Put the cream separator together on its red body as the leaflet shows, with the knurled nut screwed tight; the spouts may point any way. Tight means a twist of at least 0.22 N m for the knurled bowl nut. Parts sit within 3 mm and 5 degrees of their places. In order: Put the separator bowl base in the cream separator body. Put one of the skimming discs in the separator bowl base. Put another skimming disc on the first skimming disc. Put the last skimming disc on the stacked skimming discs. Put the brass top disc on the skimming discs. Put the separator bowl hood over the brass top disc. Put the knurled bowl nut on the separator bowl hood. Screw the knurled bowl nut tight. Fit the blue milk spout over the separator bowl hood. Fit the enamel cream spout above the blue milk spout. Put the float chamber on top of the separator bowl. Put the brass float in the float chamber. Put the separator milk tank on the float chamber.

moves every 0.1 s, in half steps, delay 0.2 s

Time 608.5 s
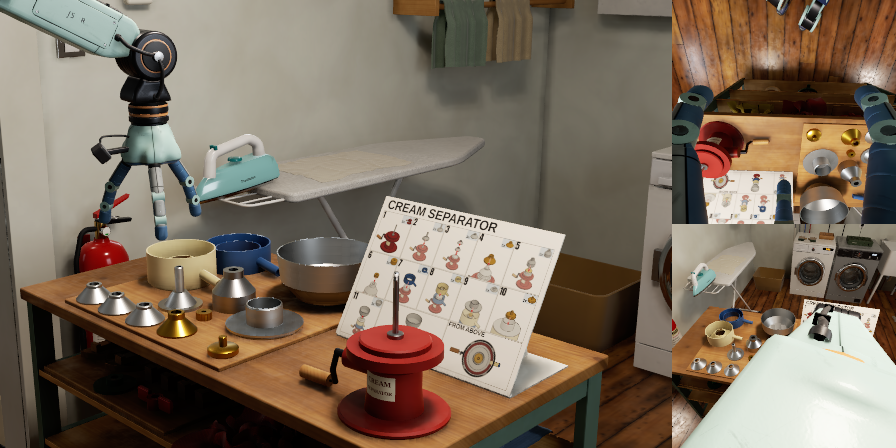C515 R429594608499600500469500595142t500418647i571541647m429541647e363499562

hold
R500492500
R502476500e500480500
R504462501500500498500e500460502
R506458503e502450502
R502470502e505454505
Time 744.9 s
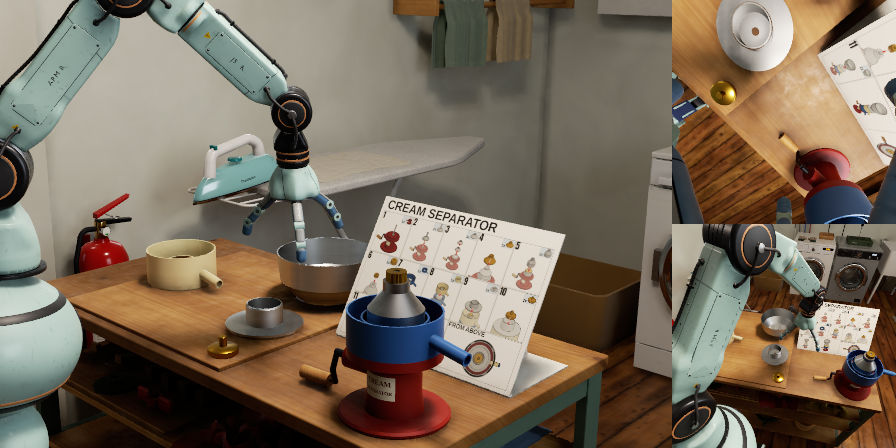C515 R478623679501600509593502464142t500400635i587550635m414549635e412508658

R440520586500490500500
R440522586498488500500
R440520586498488500500
R439520586500488502500
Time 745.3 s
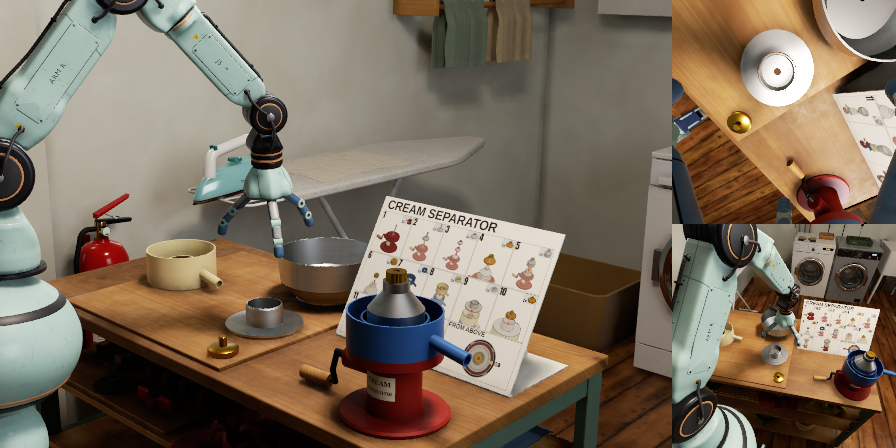C515 R465628698501600508596501472142t500400635i587550635m414549635e407507667

R441520584500488502500
R440522586498488500500
R440520586498488500500
R439520586500488500500
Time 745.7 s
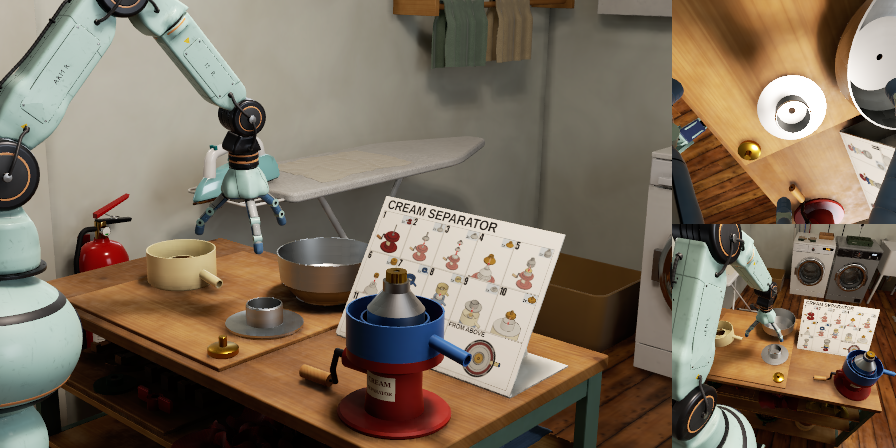C515 R452633717500600506598501481142t500400635i587550635m414549635e403508676

R439520586500488500500
R440520586500488500500
R440520586500488500500
R440522586498488500500
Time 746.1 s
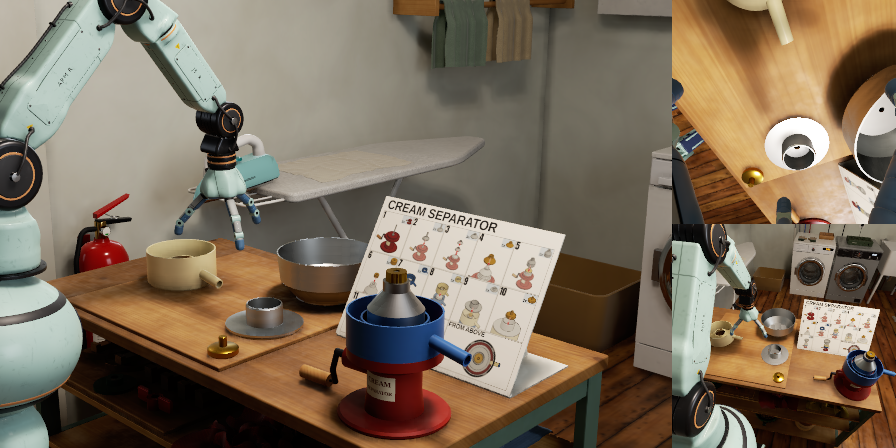C515 R439637736501600504599500490142t500400635i587550635m414549635e399512687

R440520586498488502500
R439520586500488502500
R439522586500490500500
R441522584500490500500
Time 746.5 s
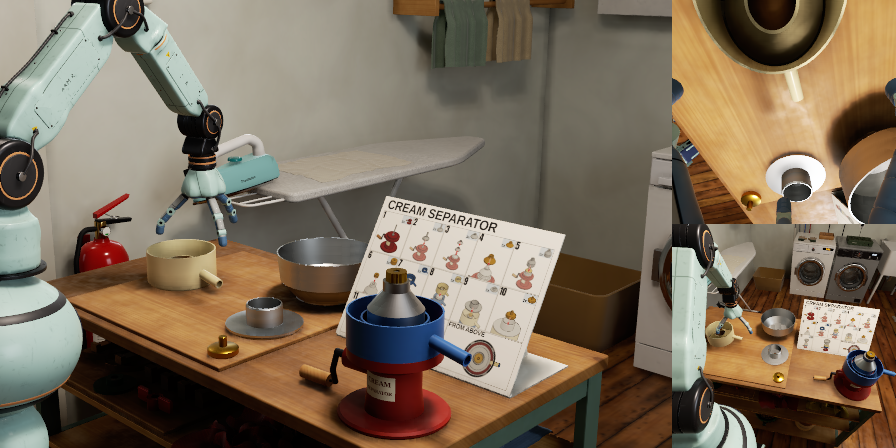C515 R426642756500600502600500499142t500400635i587550635m414549635e395518699

R443522582500488500500
R451530571500490500500
R459538557500492500500
R477538531
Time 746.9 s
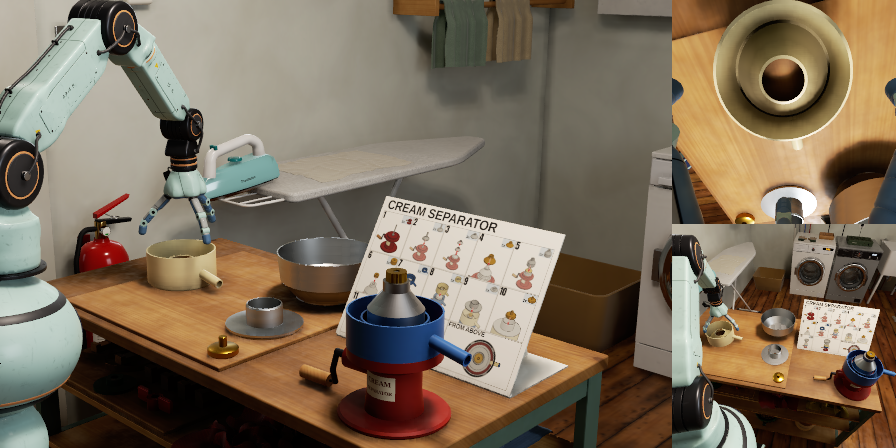C515 R413647774500600500600500507142t500400635i587550635m414549635e389527710

R492532511
R500518502
hold
hold
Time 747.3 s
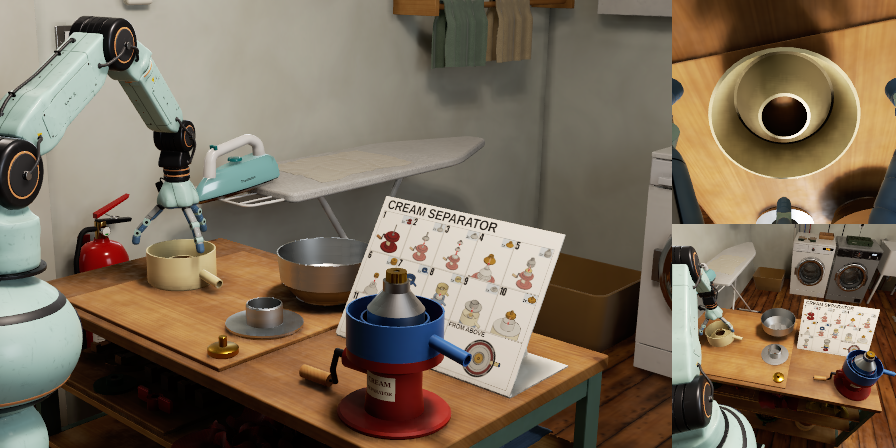C515 R409654780500600500599500510142t500400635i587550635m414549635e387535717

hold
R502510498
R502518498
R502520500
R500514500
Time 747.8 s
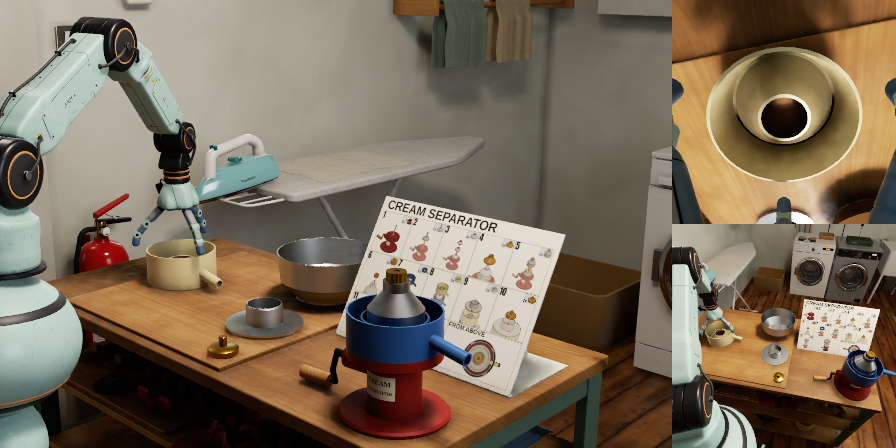C515 R409655780500600500600500510142t500400635i587550635m414549635e387536718

R500508500
hold
hold
Rt500505504i496498503m504498504
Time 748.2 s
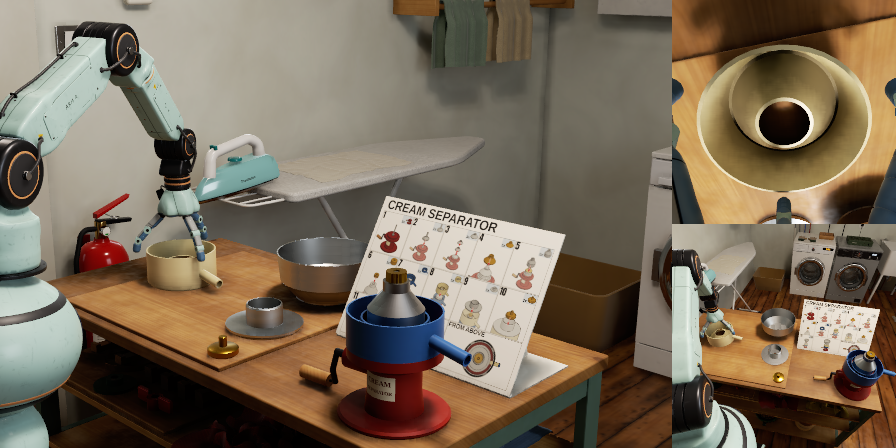C515 R409658780500600501600500510142t500400635i587550635m414549635e388538718

hold
Rt500505504i496498504
Rt500505504i495497504m504498504
Rt500505503i495497504m505497504
Rt500505503i494497504m505497504
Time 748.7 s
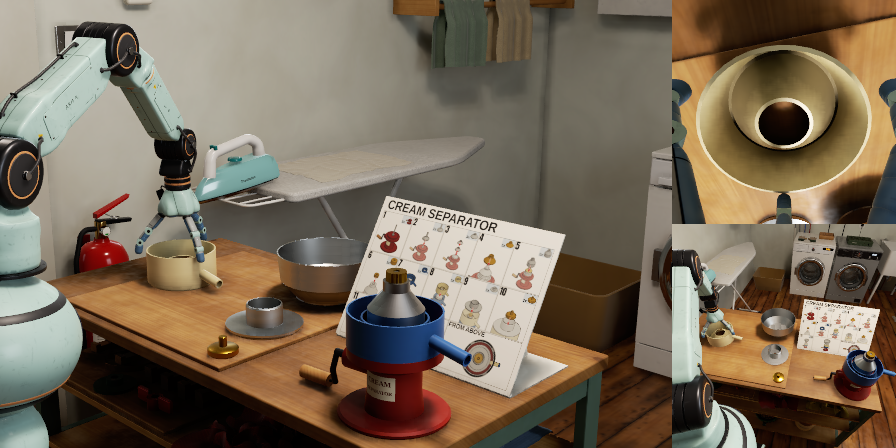C515 R409658780500600501600500510142t500405638i584548637m417548638e388538718

Rt500504503i495497504m506496504
Rt500503502i496498503m505497503
Rt500503502i496498503m505497503
Rt500504502i499499501m501500500
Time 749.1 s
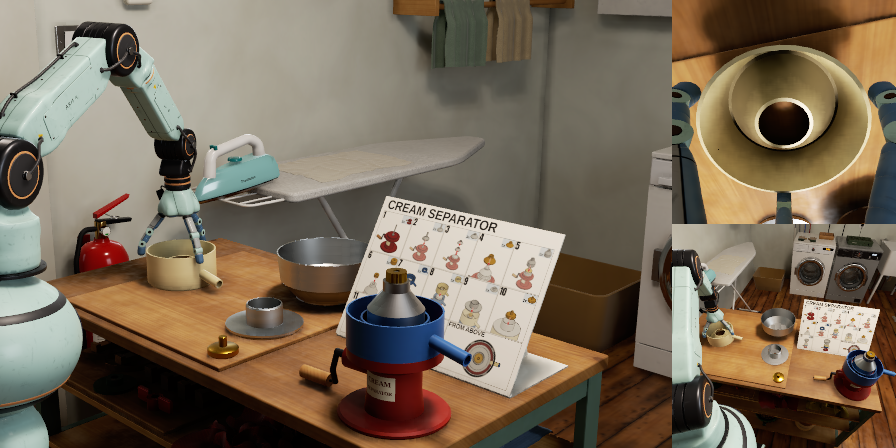C515 R409658780500600501600500510142t500410642i578545642m423545642e388538718

Rt500502500i494497502m504498502
R500502500t500510503i484491506m515491506
Rt500517505i473484508m526485508
Rt500520506i470483508m530483508
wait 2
R500498500
R500492498
R508480487
R520466473
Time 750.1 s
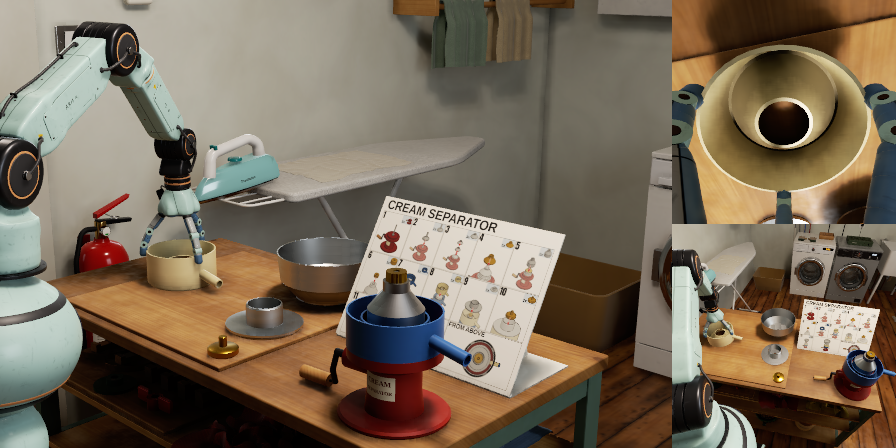C515 R409658780500600501600500510142t500415644i575543644m427542644e388538718

R538460447
R551456427
R559456418
R559458416498500500500
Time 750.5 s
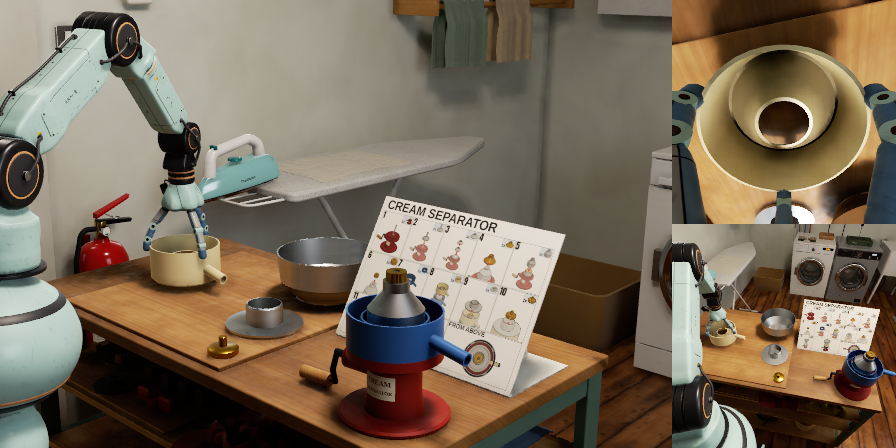C515 R414653773500600501600500510142t500414644i575543644m427542644e390532713

R560460414
R559460416
R559460416
R561460414
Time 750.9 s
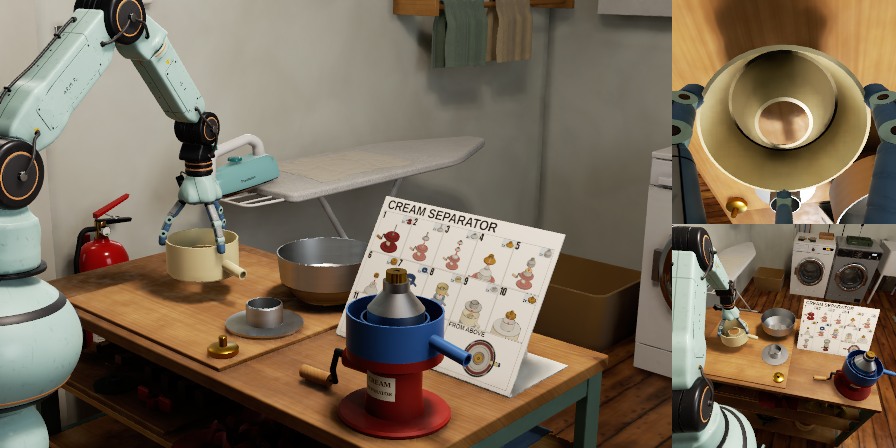C515 R427644755500600501599500510142t500414644i575543644m427542644e395521701

R560462414
R560462414
R561460416
R559460416
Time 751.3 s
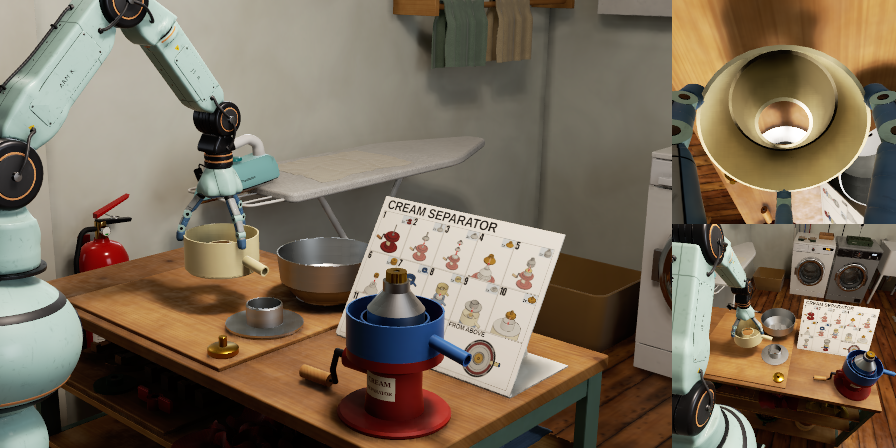C515 R440636736500600501599500510142t500414644i575543644m427542644e399513689

R560460414
R559462416
R559462416
R561462414
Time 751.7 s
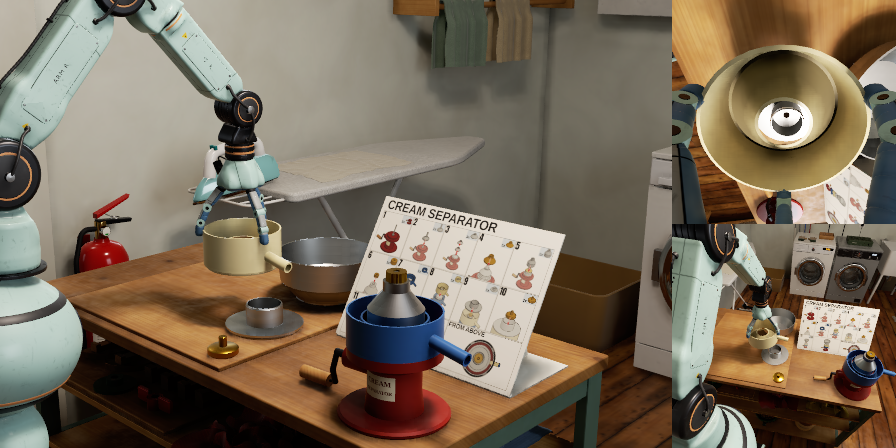C515 R453628717500600501599500510142t500414644i575543644m427542644e401508677

R561460414
R560460414
R560462414
R559462416
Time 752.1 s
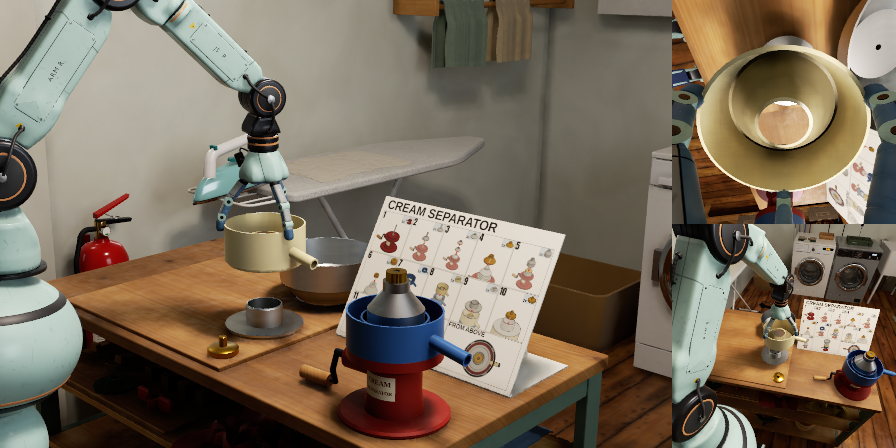C515 R466620698500600501599500510142t500414644i575543644m427542644e404505667

R559462418
R560462414
R560462414
R559462416
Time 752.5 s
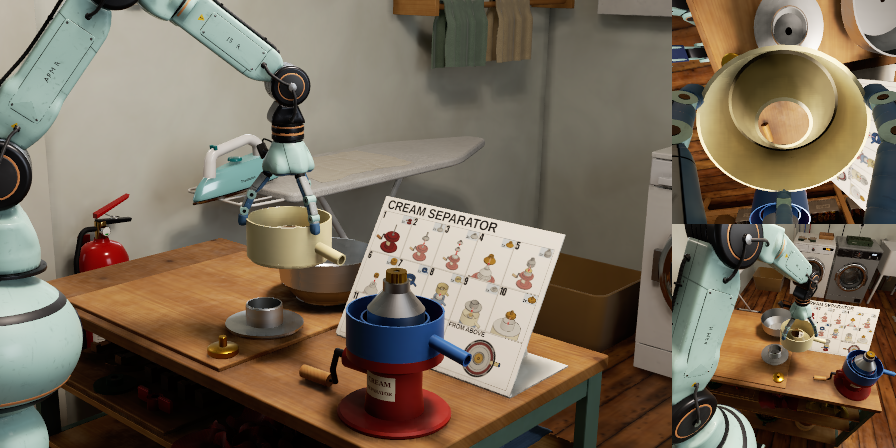C515 R479612679500600502599500510142t500414644i575543644m427542644e407505660

R559460416
R560462414i470484508m527483507
R560464414498500498500
R560466414
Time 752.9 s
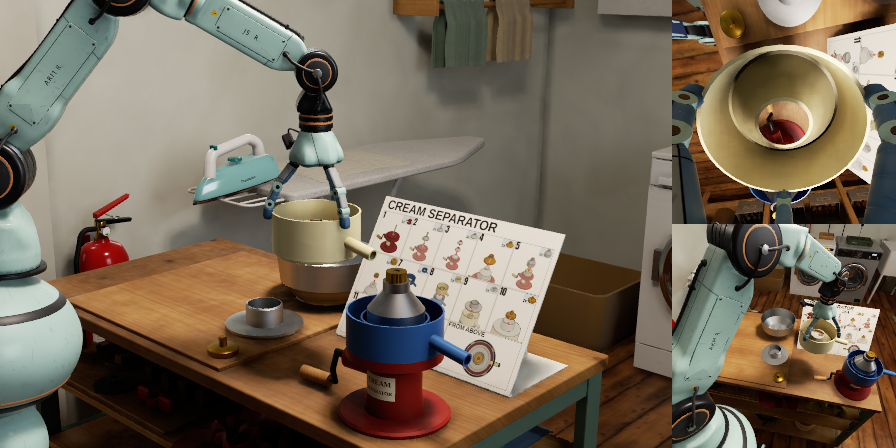C515 R492604660499600502599500510142t500414644i574543644m427542644e413507652

R559468416
R560470414
R560478412
R560484412
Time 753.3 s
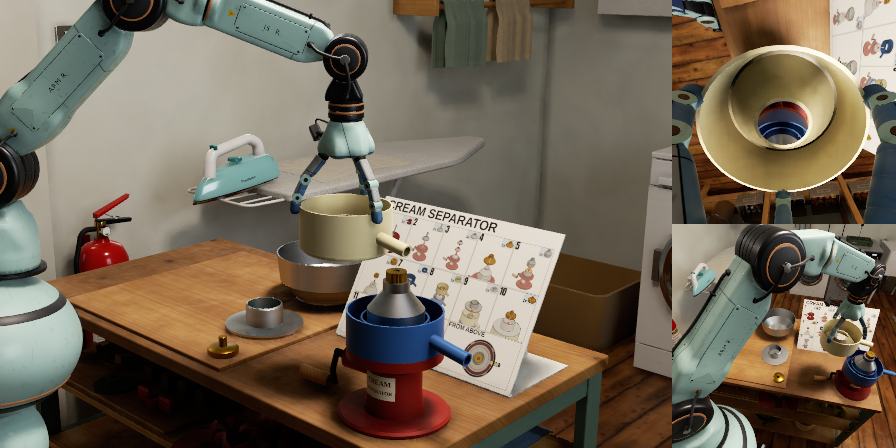C515 R505597641500600502599500510142t500414644i574543644m426541644e421514644

R557492416
R551500427t500521506i472484508m529485508
R536506451
R520508473
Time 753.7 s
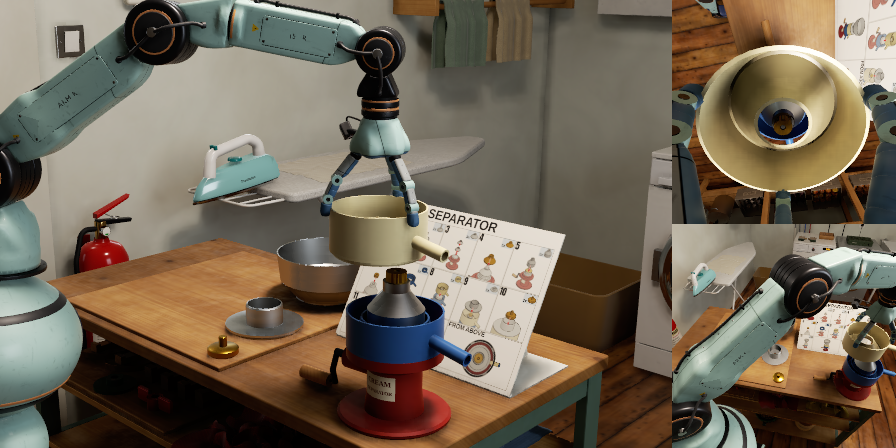C515 R518594622500600502599500510142t500414644i574543644m426541644e433527634

R508504489
hold
hold
hold
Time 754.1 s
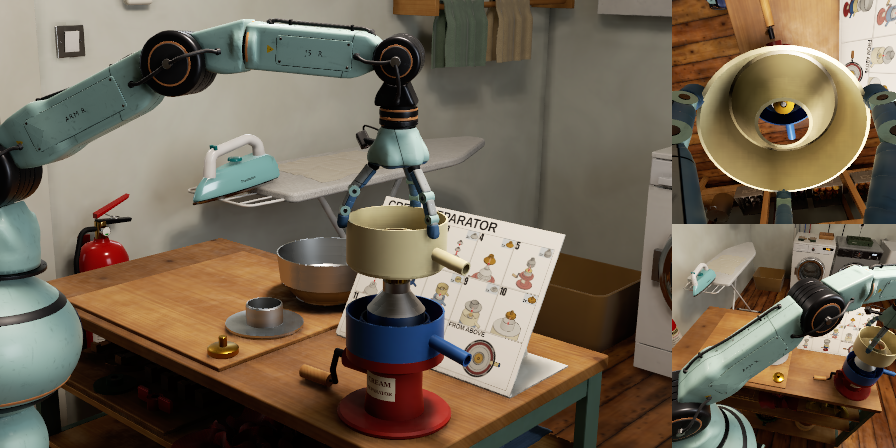C515 R523596614500600502599500510142t500414644i574543644m426542644e438536630

R500518500
R500542500
R500560502
R500566502
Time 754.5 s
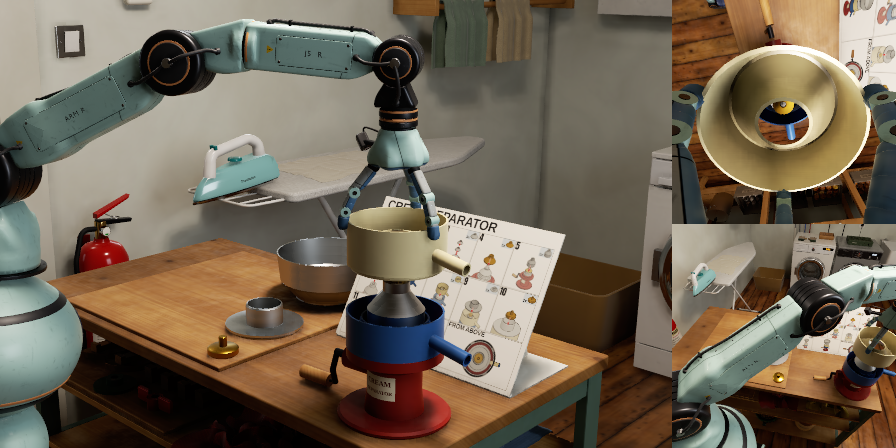C515 R523598614500600501599500510142t500414644i574543644m426542644e438536630

R498556500
R498540500
R498528500
R500520500
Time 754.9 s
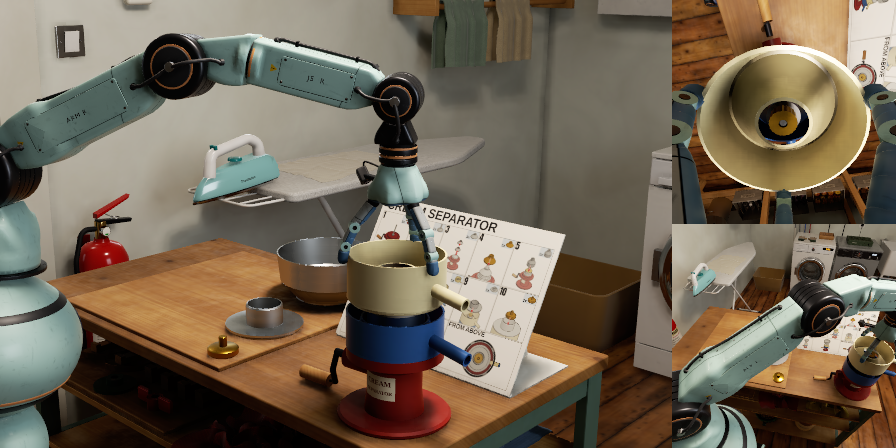C515 R523612614500600501599500510142t500414644i574543644m427542644e439537630

R500508500
hold
R500500500500500500500
hold
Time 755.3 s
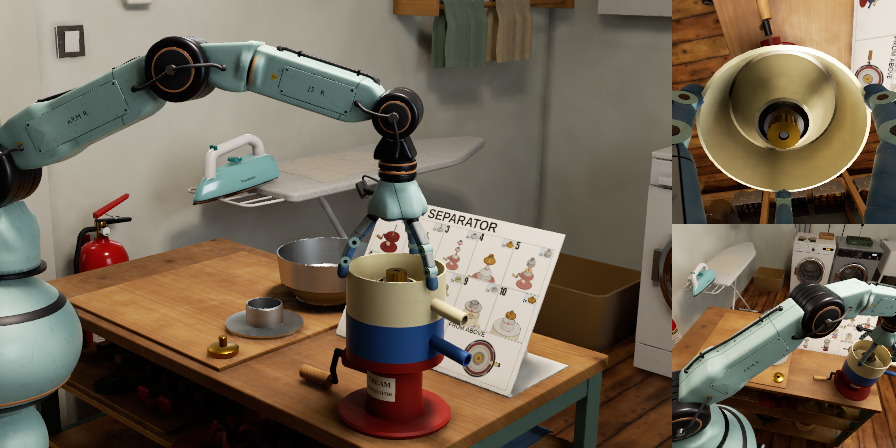C515 R523616614500600501599500510142t500415644i574543644m426542644e439538630

hold
R500504500t500515505i479487507m521488507
Rt500505502i493496503m507496503
Rt500499499i501501499m499501499
Rt500497498i503502498m497501498
Rt500495497i504502497m496502497
R500500500t500489492i509505492m490505492
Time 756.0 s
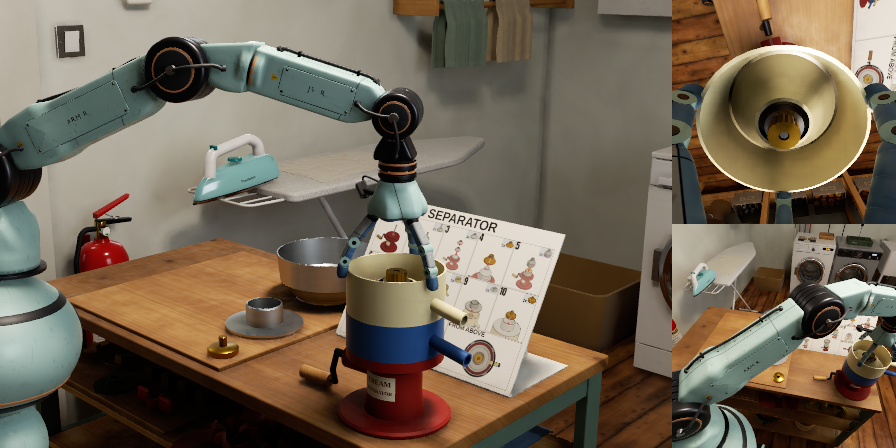C515 R523616614500600502599500510142t500413643i576544643m425543644e439539630

Rt500491494i508504494m492505494
Rt500495497i504503497m495503496
hold
hold
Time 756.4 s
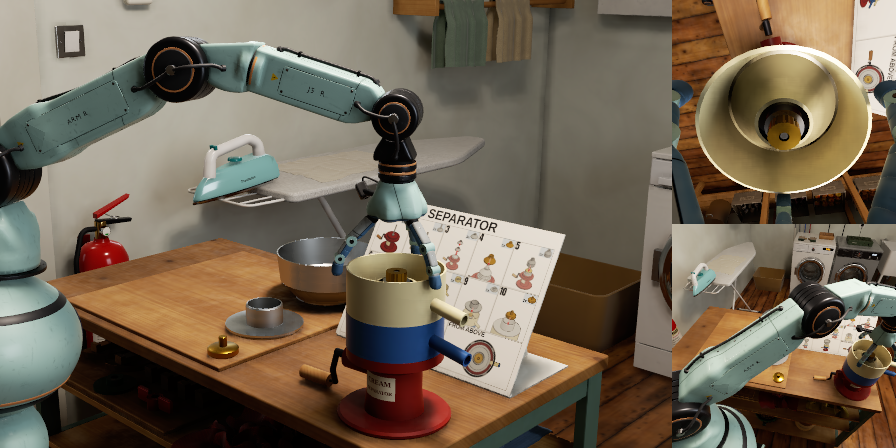C515 R523617614500600501599500510142t500404637i583548637m417547638e439539630

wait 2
R500498500
R500486500
R500472500
R500470500
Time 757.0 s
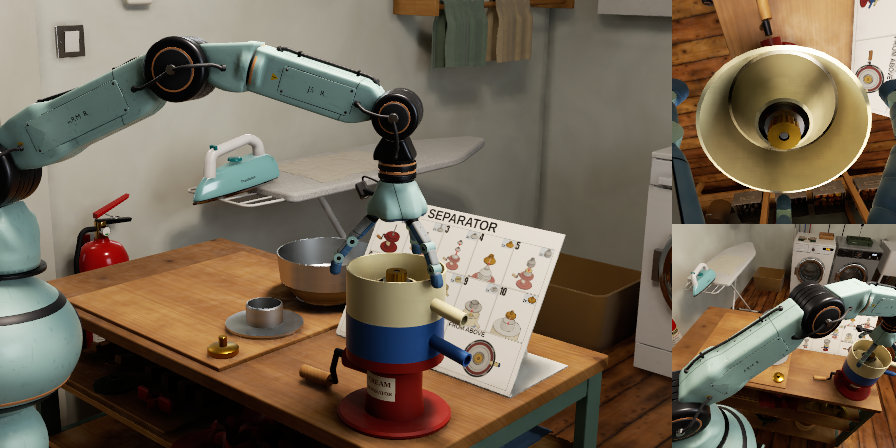C515 R523616614500600501599500510142t500403637i584549637m416548637e439539630

R500478500
R500488500
hold
hold
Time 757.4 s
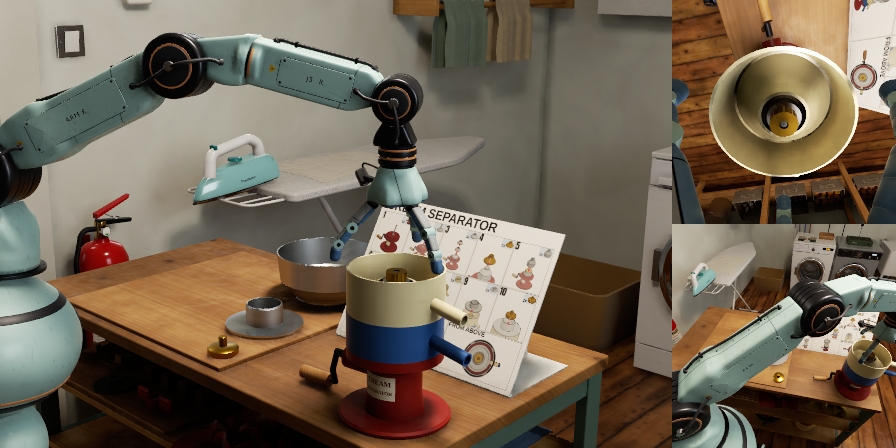C515 R523611614500600501599500510142t500403637i584549637m416548637e439537630

hold
R489494519500498500500t500512508i490494508m509495507
R474486539500494500500
R458488562500490500500t500512508i490493508m509495507
R447494581500488500500t500510504i489493505m509495506
